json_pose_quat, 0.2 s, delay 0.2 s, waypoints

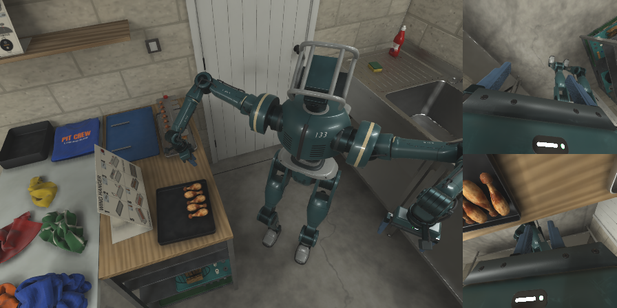R 252 -514 940, -23 24 -94, -73 -69 1, 31. L 352 411 1171, 0 0 -100, 0 -100 0, 110. Base. Camera 924 185 1998, -56 -38 -73, -51 86 -6
{"right": {"position": [0.252, -0.514, 0.940], "rotation": [0.064, -0.905, 0.390, 0.156], "gripper": 0.031}, "left": {"position": [0.352, 0.411, 1.171], "rotation": [0.000, -1.000, 0.000, 0.000], "gripper": 0.110}, "base": [0.000, 0.000, 0.000]}

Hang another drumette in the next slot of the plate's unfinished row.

{"right": {"position": [0.355, -0.453, 0.920], "rotation": [0.077, -0.894, 0.408, 0.169]}, "left": {"position": [0.352, 0.411, 1.170]}}
